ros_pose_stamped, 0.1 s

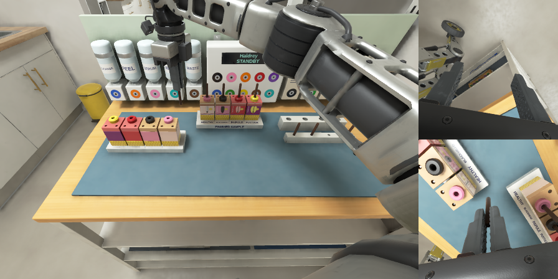R 585 -103 204, 0 0 -100, 74 -67 0, 7. L 201 419 254, 0 0 -100, 95 33 0, 64. Base. Head -20 45. Camera 116 -28 445, 67 -24 -71, -34 -94 0
right_pose: {position: {x: 0.5846, y: -0.1030, z: 0.2035}, orientation: {x: 0.915, y: 0.404, z: 0.000, w: 0.001}}
right_gripper: {position: 0.0067}
left_pose: {position: {x: 0.2011, y: 0.4185, z: 0.2544}, orientation: {x: 0.581, y: 0.814, z: -0.001, w: 0.001}}
left_gripper: {position: 0.0644}
base: {forward: 0.0000, left: 0.0000, turn_left: 0.000}
head: {pan: -0.349, tilt: 0.784}

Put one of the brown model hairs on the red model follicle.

right_pose: {position: {x: 0.5845, y: -0.1034, z: 0.2032}, orientation: {x: 0.915, y: 0.404, z: -0.001, w: 0.001}}
right_gripper: {position: 0.0002}
left_pose: {position: {x: 0.2010, y: 0.4187, z: 0.2544}, orientation: {x: 0.580, y: 0.814, z: -0.001, w: 0.001}}
base: {forward: 0.0000, left: 0.0000, turn_left: 0.004}
head: {pan: -0.347, tilt: 0.784}
